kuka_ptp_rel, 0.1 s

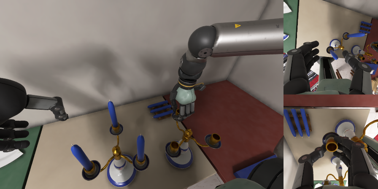R joints 144 55 -133 129 -75 25 -29, 412 -296 211, 0 2 -100, -100 -8 0, 23, tips 0 -18 144, 23 18 146, 0 23 147, -23 13 144. L joints 156 43 -95 137 -73 43 -70, 351 120 402, 32 -13 -94, 9 -98 17, 64, tips 0 42 145, 23 -40 147, 0 -40 147, -23 -40 147. Torso joints 686. Base. Camera 133 -30 621, 71 -25 -66, -34 -94 0

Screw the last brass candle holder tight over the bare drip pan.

R: PTP_REL {A1 -0.83, A2 0.43, A3 1.11, A4 -0.21, A5 -0.72, A6 -0.20, A7 11.86}
R: GRIP(7.2)
L: GRIP(64.5)
